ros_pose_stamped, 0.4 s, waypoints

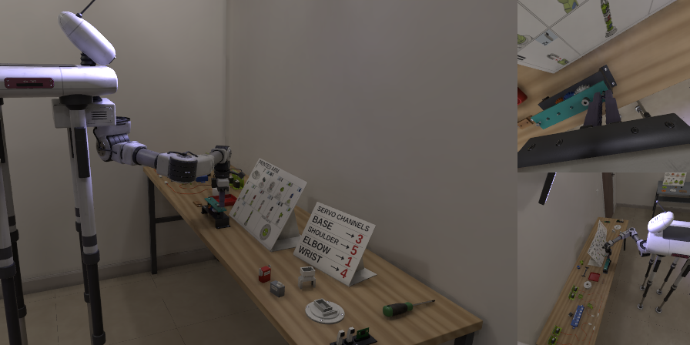R 666 -50 103, 0 0 -100, -26 -96 0, 8. Base. Camera 3 -1717 741, 43 86 -27, 90 -44 3
pose: {position: {x: 0.6663, y: -0.0500, z: 0.1034}, orientation: {x: 0.991, y: -0.134, z: -0.002, w: 0.001}}
gripper: {position: 0.0078}
base: {forward: 0.0000, left: 0.0000, turn_left: 0.000}

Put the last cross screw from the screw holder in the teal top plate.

pose: {position: {x: 0.6664, y: -0.0511, z: 0.0972}, orientation: {x: 0.991, y: -0.134, z: -0.002, w: 0.001}}
gripper: {position: 0.0000}
